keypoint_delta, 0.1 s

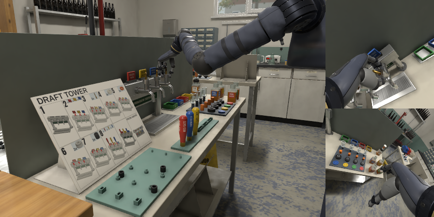R 632 7 1471, 0 100 0, -65 0 76, 96, tips 15 -12 123, 21 106 124, 4 106 125, -13 107 122, -28 104 102. L 19 169 1309, -1 100 -1, 88 0 -47, 23, tips 16 -27 124, 24 -65 125, 6 -66 125, -10 -41 58, -21 -41 52. Base. Camera 1233, 0 26 97, 100 0 0

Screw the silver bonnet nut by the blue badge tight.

R500500500 L500499499480500500523500506t501477492i498513496m500512495r500500500l500500500
